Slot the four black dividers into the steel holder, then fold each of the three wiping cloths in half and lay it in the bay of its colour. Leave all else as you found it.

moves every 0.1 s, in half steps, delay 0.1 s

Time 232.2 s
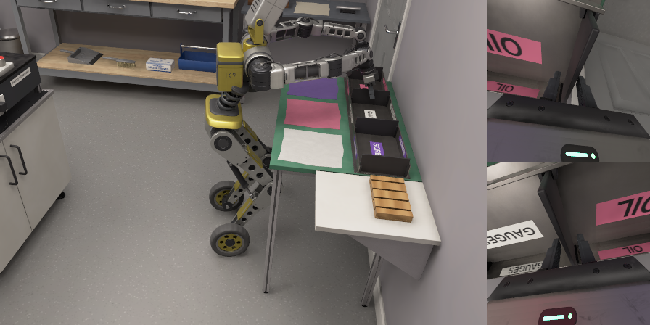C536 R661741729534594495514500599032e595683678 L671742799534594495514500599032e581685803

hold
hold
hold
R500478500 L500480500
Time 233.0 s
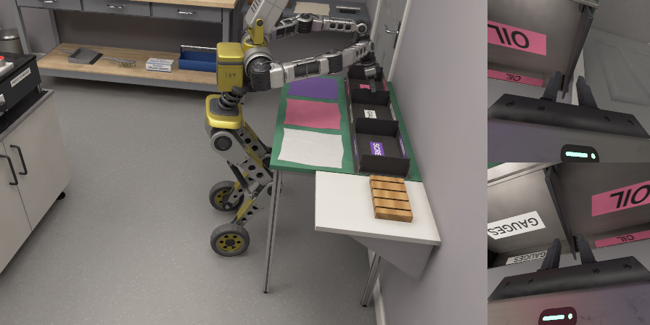C536 R661730729534594495515500599032e595679677 L670730798534594495515499599032e580680803

R440460459507534506500 L438460444507534506500
R426484451509542506500e501462419 L425484432509542506500
R423498448508546508503 L419496429509544506503
R421504448508546508500 L418502429508546508500
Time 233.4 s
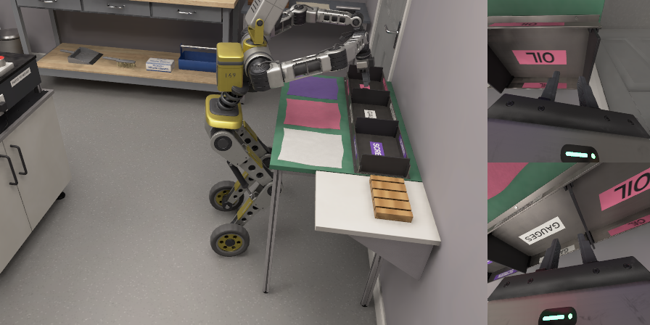C536 R648721720529595492540495591038e595669664 L657722786529596492540495591038e573671811

R420506450510546509500 L418504429508546508500e481484518
R420504450510546509500 L418504427508546508500e485484510
R420504450510546509504 L418502427508546508504e493488504
R420504450508546508500 L419502429508546508500e496490501
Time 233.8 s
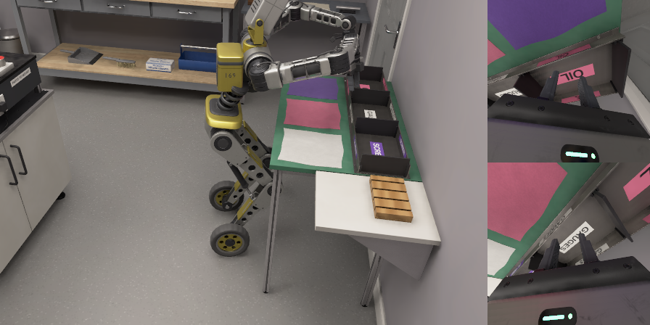C536 R631722709521597490569492572042e594666648 L639723770520597491569493572042e568668816

R420504450508546508500 L419502429508546508500e499488496
R420504450510546509500 L418504429508546508500e505488489
R422504450510546509504 L419502429509546506504e508488484
R420504452508546508500 L419502431509546506500e512488476
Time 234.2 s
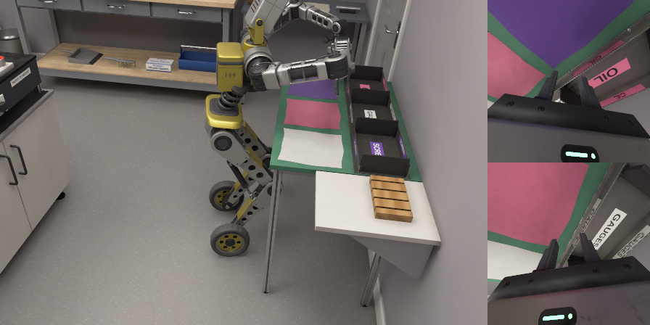C536 R613723697512599492589492544046e590664634 L621723755512599492590493544046e568665815

R419504454508546508500 L419502431508546508500e516486471
R422504452510548509500 L421502431508544508500
R424506453510546509504 L421504431508544508504
R426514458508542508500 L428514437509542506500
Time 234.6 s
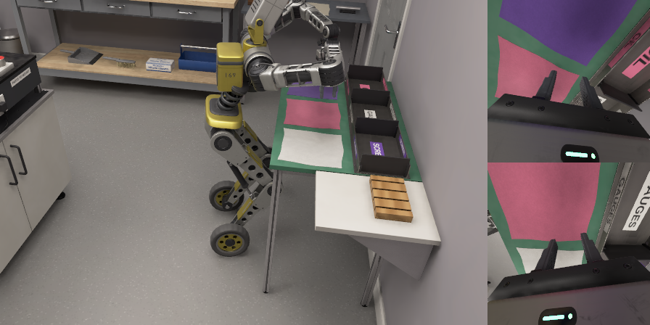C536 R596723687505600496599496510050e583664620 L604723739505600495599496510050e572662809

R437526463507536506500e463512451 L436526446507536506500
R457540474505526505500e474514464 L456540463505524505500
R475550485503514503500 L475548479503514503500
R489550495501506502500 L490550491
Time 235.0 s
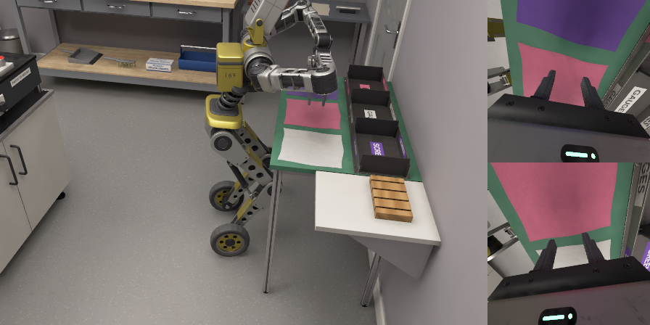C536 R585730679501600500599499487050e575667609 L592730729500600500599500487050e577663800

R496542499 L497542497e508514494
R498524499 L500524500
R500508500 L500508500
hold
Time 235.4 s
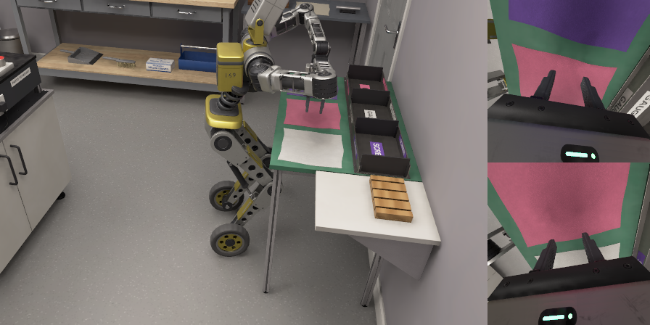C536 R584737679500600500599500485050e576671608 L591737728500600500599500485050e580666797

hold
hold
R501518498 L500516500
R501536498 L501534498
R501548498 L501548498
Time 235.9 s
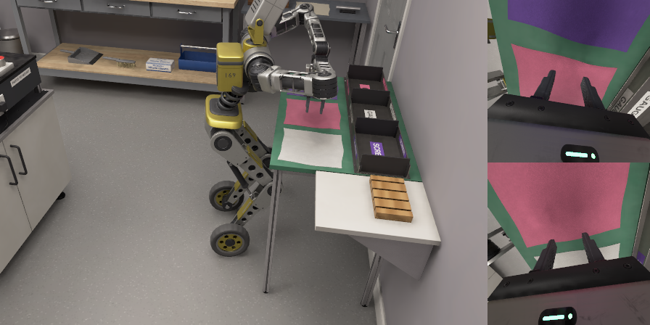C536 R584739679500600500599500485050e576672608 L591739728500600500599500485050e580667798

R502550499 L501550498
R502546499500498500500 L501546498
R502538499 L500538500500498500500
R501522498 L500522500
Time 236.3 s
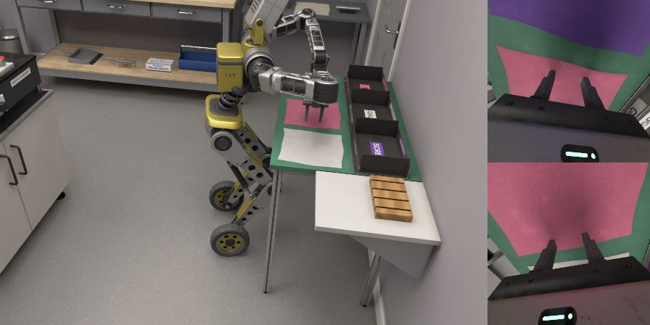C536 R584749679500600500599500486050e578678609 L591749728500600500599500485050e582673796

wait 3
L500502500
R500502500
L500504500
R500502500
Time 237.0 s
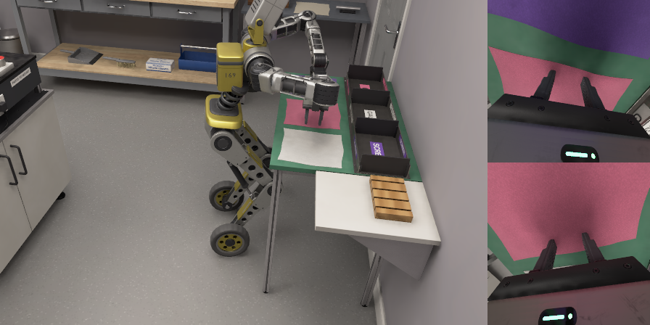C536 R584752678500600500599500486050e578679609 L591752728500600500599500486050e582674796

L500506500
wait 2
R499502502500500500490 L499506502500500500490
R499502502500500500490 L499506502500500500490
R500502500500500500490 L500506500500500500490
R500502500500500500490 L500506500500500500490
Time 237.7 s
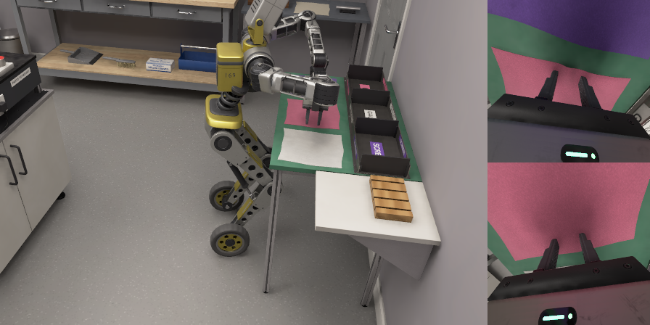C536 R584752678500600500599500486040e579679609 L591752728500600500599500486041e582674796

R500502500500500500490 L500506500500500500490
R499502502500500500490 L501506502500500500490
R500502500500500500490 L499506502500500500490
R501502498500500500490 L500506500500500500490
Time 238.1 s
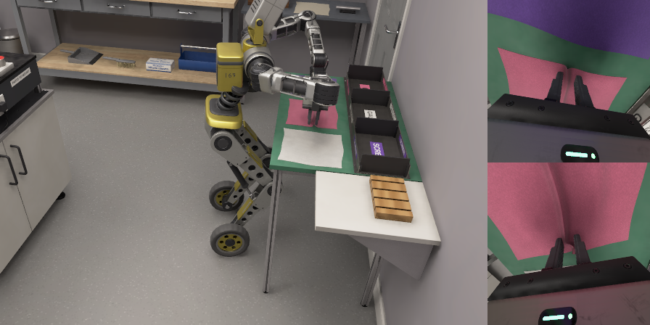C536 R584752679500600500599500486021e579679609 L591752728500600500599500486022e582674796

R502502501500500500493 L500506500499500502493
R502502501500500500494 L501506502499500502493
R500502500 L502506501
L500504500
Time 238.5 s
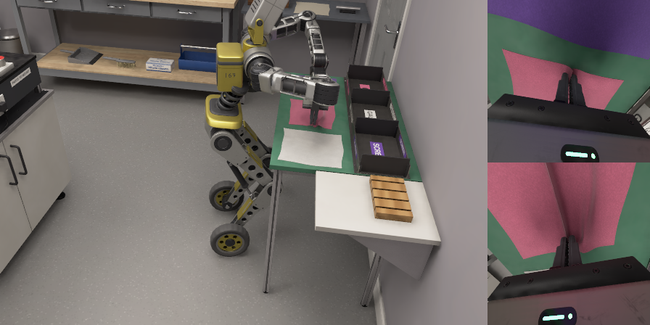C536 R584752679500600500599500486003e579679609 L591752728500600500599500486004e582674796

R501500498 L500502500
R501492498 L500496500
R499478498 L500480500
R498464499 L502464501500500500495
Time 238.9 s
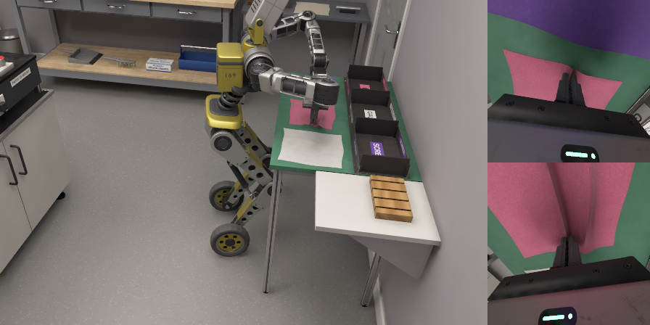C536 R585751678500600500599500486003e578679609 L591751728499600500599501486003e582674796

R500458500 L500456500
R500460500 L499458502
R500474500 L500474500
hold
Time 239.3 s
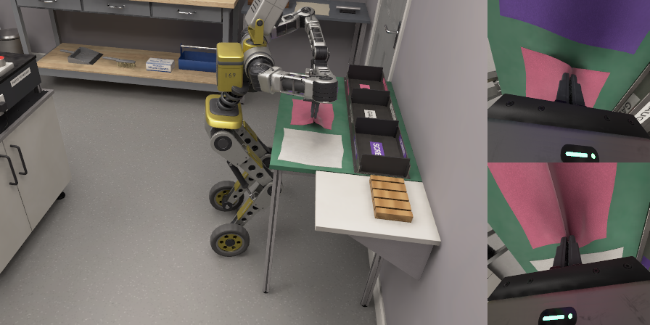C536 R584742678501600500599499486003e577675608 L591742728500600500599500486002e581670797

hold
hold
R501480504 L500478506
R503454513 L503454513e485472517
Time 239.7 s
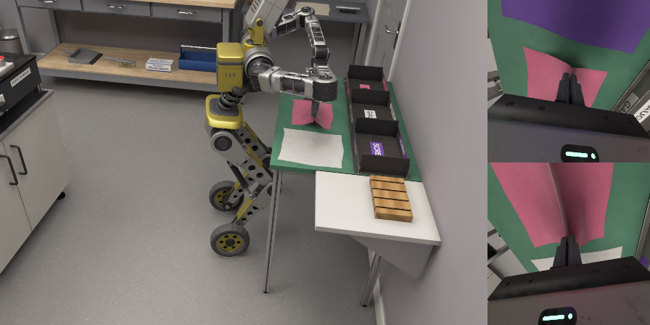C536 R584741679500600500599500486003e577675608 L591742728499600500599501486002e581670797

R503430519 L503430521e477462523
R505416526 L505416528501500498500e471462530
R511414538e511448536 L510414540e466466536
R518424550501498498500e518450550 L519422553501500498500e462474544
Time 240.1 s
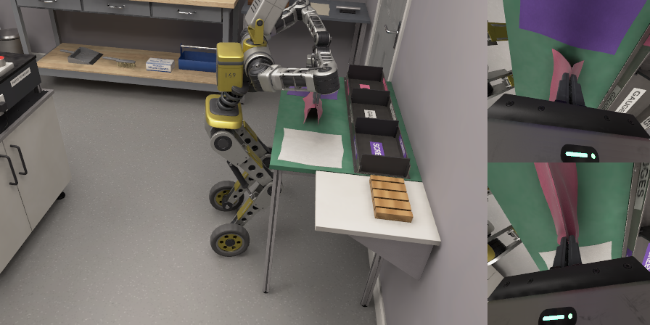C536 R586725684501600500599499486003e577668611 L592725733501600500599499486002e576663802

R531446570499498496500e532458568 L531444570500500494500e458490555
R541466585498500493500 L541466585500500492500e456506563
R550482594498500491500 L549482596498500491500e454516562
R551490596499500489500 L551490596499500489500e456520559
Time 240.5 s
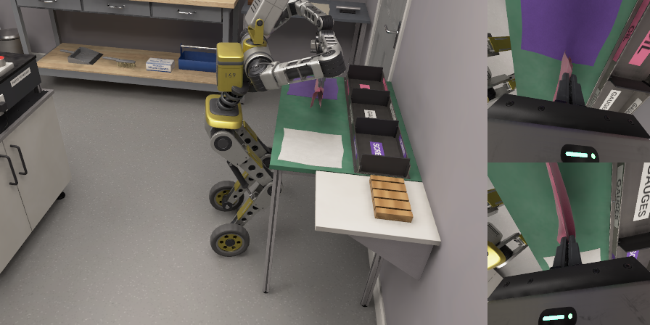C536 R593714700504600499599496487003e583658626 L599714749505600499599495486002e567660814

R551494596499500489500 L551492596501500490500e458520551
R551496596499500489500 L551494596501500490500e460520543
R553496597501500490500 L551494596501500490500
R553496597501500490500 L551492596501500490500
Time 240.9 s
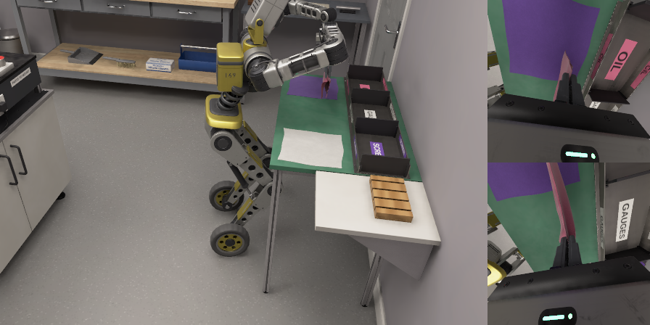C536 R603713721511599498598489487003e589655648 L610713771513599498598487486002e557665825

R556496592499500487500 L556492593499500489500
R566496586498500483500 L564494585498500485500
R585498562497500479500 L583496561497500479500e499510504
R602500535496500474500 L600498535496500474500e517504490
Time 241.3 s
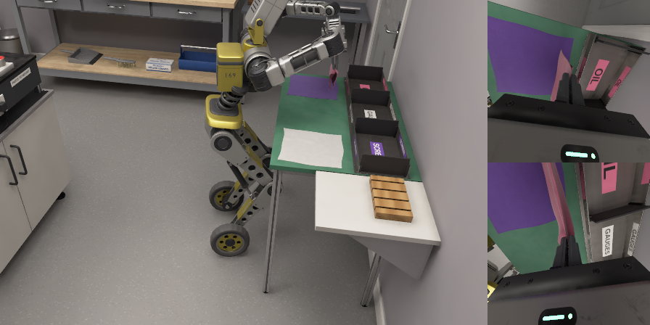C536 R616711741521598497597479487003e590656670 L623711790522598496597478486002e552670831

R614502507498500470500 L612498507498500470500e533500478
R619504490496500468500 L614500491498498468500
R621504482497500466500 L615500481496498468500
R619504480497500466500 L615502479494500467500
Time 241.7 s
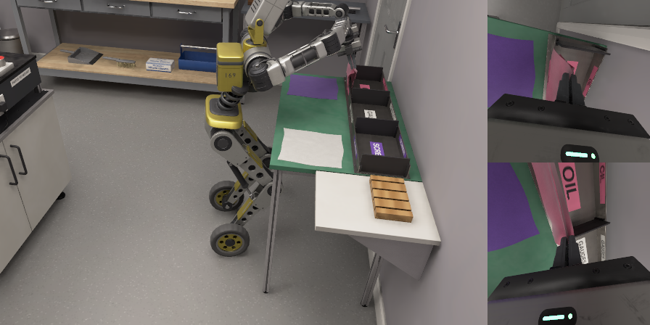C536 R640711743541591494590459488003e589660679 L647711792541591494590458487002e558670826

R613508480496500470500 L611504480496500468500
R606512483495500472500 L603508480497500472500e542516459
R589520484496500476500 L586516481495500478500e539516461
R574526486496500482500 L570524485496500482500
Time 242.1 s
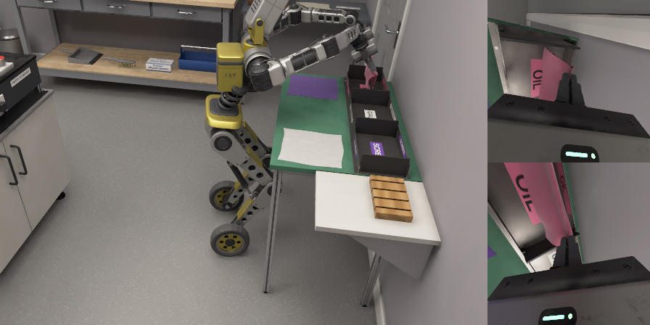C536 R663713740559581492580441489003e589666684 L670713789559580492580440489002e569674818

R563534488497500487500 L561532487498500485500
R553540489499500489500 L551536489499500489500
R529544493 L525540490
R502546499 L499544496
